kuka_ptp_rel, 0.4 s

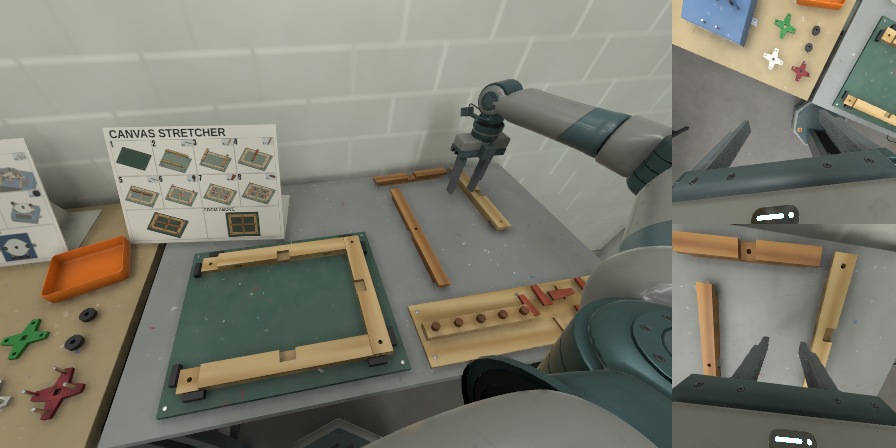R joints 79 76 -80 82 88 -89 21, 543 -641 64, 0 2 -100, -26 -96 -1, 56. L joints 119 83 -81 130 -60 115 -109, 340 432 302, 0 0 -100, 28 -96 0, 128. Torso joints 697. Base. Head -25 46. Camera 126 -35 565, 63 -29 -72, -42 -91 0

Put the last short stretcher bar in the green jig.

R: PTP_REL {A1 0.14, A2 -5.32, A3 -0.61, A4 -20.34, A5 -0.12, A6 1.47, A7 -15.05}
L: PTP_REL {A1 -0.09, A2 0.14, A3 -0.05, A4 0.17, A5 -0.11, A6 -0.13, A7 -0.04}
SET_torso({t1 1.4})
